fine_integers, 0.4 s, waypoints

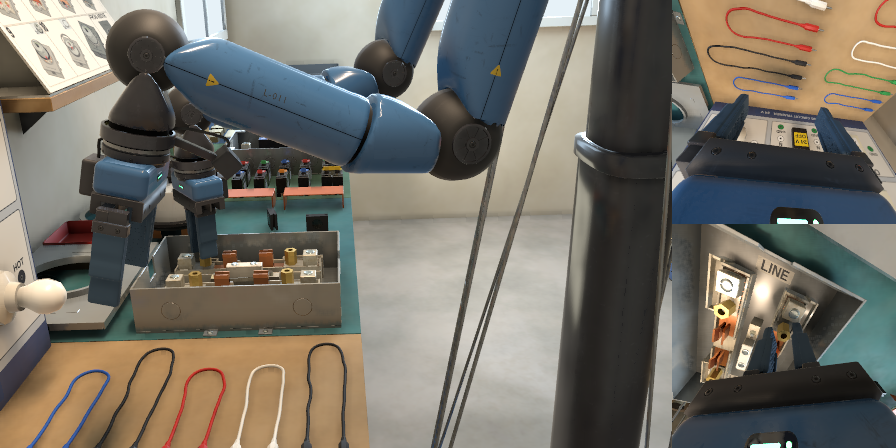R 522 -73 75, 0 0 -100, 55 -83 0, 25. L 526 305 203, 24 5 -97, -1 100 5, 94. Base. Camera 303 926 475, 0 -94 -35, -100 1 -3
52159,-7310,7483,30075,9065,-3,2482,52559,30538,20253,-14,28976,720,9400,0,0,0

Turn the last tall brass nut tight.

52092,-7314,7475,24372,19810,-4,2482,52578,30595,20277,-19,29000,663,9400,10,27,2
